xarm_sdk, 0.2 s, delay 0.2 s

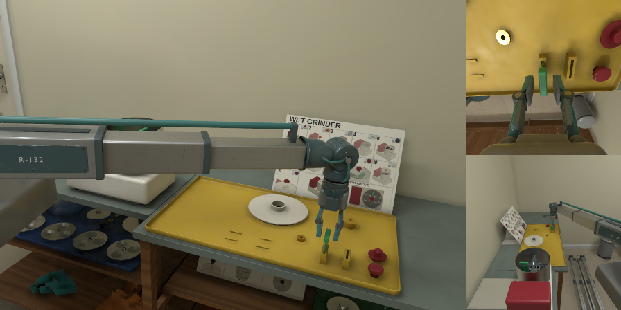R 881 276 89, 0 0 -100, 98 -21 1, 32. Base. Camera 722 -640 654, -11 92 -37, 99 14 5
arm.set_servo_cartesian([880.9, 275.6, 88.7, 179.7, 0.2, 77.9])
arm.set_gripper_position(286)
base.move(0.0, 0.0, 0.0)

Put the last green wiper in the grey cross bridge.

arm.set_servo_cartesian([880.8, 275.4, 88.4, 179.7, 0.2, 77.9])
arm.set_gripper_position(2)
